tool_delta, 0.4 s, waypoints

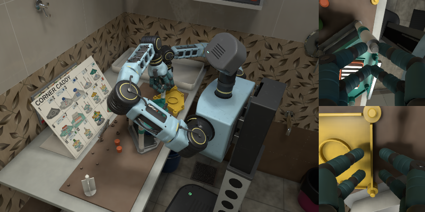R 63 839 1208, 0 100 -1, -67 1 74, 20, tips 19 -18 131, 19 18 131, -19 18 131, -19 -18 131. L 40 668 962, 25 97 0, 95 -24 -19, 11, tips 18 14 130, 19 -14 130, -19 -6 128, -19 4 128. Base. Camera 904, 3 63 78, 100 -4 0

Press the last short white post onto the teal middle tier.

R500500500500500500501t500500500i500500501m500500500r500500500 L500497513501499500489t500479490i500533479m500525484r500476483 B500500500
